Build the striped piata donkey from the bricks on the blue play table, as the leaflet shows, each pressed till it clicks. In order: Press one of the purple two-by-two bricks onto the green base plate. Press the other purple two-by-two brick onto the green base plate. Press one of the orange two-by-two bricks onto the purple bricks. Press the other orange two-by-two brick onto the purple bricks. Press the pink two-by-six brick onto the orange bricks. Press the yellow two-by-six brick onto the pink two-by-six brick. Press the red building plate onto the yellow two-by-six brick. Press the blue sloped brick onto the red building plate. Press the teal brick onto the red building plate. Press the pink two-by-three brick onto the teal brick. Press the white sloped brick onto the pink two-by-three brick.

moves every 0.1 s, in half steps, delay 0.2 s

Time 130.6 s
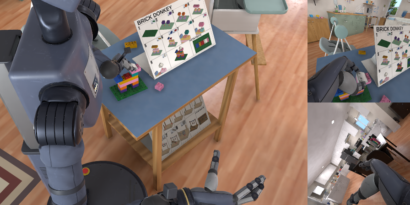C550 R548679349559493581581505442096t515488623i521606624m504606625r487607622l472604602e442737335 L473769528558575532549500413015t517475624i515436625m507455563r490457556l478458551e397712535

hold
hold
L500500500t502473491i505527489e494502493
Lt501490498i502510497e489502488
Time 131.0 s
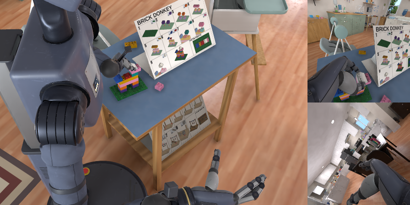C550 R549679350559493581581504442096t515488623i521606624m504606625r487607622l472604602e442737335 L473768529557576531549500413015t516476624i515436625m507455563r490457556l478458551e395712533

Lt500501500i500499500
Lt500502500i500498500
Lt500503500i500497500
Lt500503500i500496500
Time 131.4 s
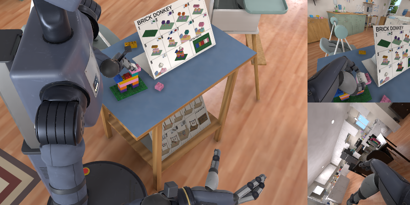C550 R549679350559493581581504442096t515488623i521606624m504606625r487607622l472604602e442737335 L473768529557576531549500413018t516477624i515434626m507455563r490457556l478458551e394712532

Lt500508500i500489500m500501505r500500503l500502504
Lt500505500i500492500m500502507r500501504l500501503
Lt499502500m500501509r500502507l501502506
L500496500t499501500i500497500r500501504l501501503
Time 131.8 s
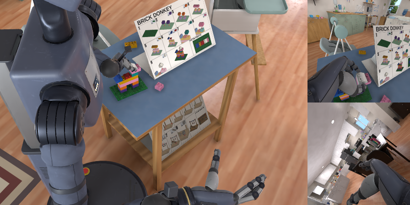C550 R549679350559493581581504442096t515488623i521606624m504606625r487607622l472604602e442737335 L473768529557576531549500413027t516483624i515426626m507456565r490458557l478459552e394712532

L499482502t500509500i500490500m499499504r500499504l500500502e485496491
L502468500500502498500t500514500i500485500r500500502l500500502e473498476
L523466478502506493500r500500502l501501502e479524450
L548470453507508488500m500500501l501501503e494552427
